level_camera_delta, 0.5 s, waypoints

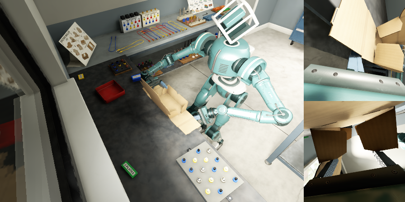R 6 844 919, 55 2 -83, 83 0 55, 99. L 215 957 733, -84 53 9, -38 -72 59, 0. Base. Camera 1831, -4 72 69, 100 6 0

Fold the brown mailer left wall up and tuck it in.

R500515502505500499482 L480423514499499500501 B500500500
